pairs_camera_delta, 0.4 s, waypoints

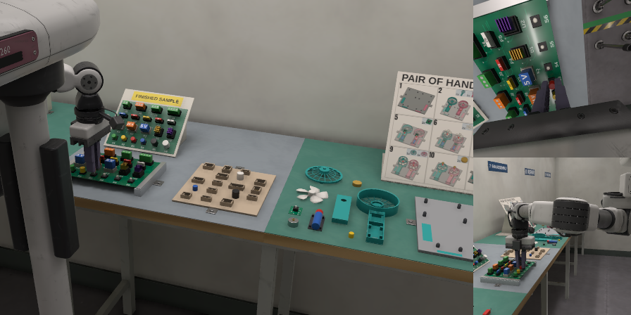R -356 19 1310, -5 91 41, -28 38 -88, 12. Camera 1427, 5 -91 -41

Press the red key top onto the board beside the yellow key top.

position x=-1 y=+11 z=+5 rotation rx=+0.3 ry=-0.2 rz=+0.3 grip=-12
